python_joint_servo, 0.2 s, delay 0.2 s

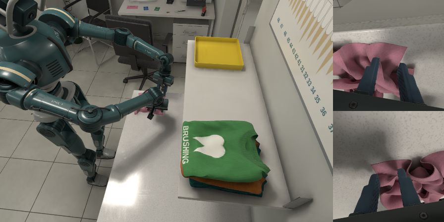R joints 75 14 -90 58 -85 65 -46, 568 -22 947, 1 34 -94, -100 6 1, 29. L joints 70 18 -75 50 -91 82 -83, 572 105 946, -13 -31 -94, 93 -37 -1, 30. Torso joints 506. Base. Camera 663 -710 1813, -5 62 -78, 100 7 0
right.servo_j([1.310, 0.251, -1.573, 1.017, -1.487, 1.140, -0.811])
right.gripper.move(0.029)
left.servo_j([1.216, 0.307, -1.311, 0.868, -1.581, 1.428, -1.452])
left.gripper.move(0.030)
torso.move(0.506)
base.move(0.000, 0.000, 0.000)

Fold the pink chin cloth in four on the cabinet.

right.servo_j([1.271, 0.204, -1.577, 0.931, -1.492, 1.111, -0.858])
left.servo_j([1.191, 0.269, -1.319, 0.786, -1.588, 1.393, -1.504])
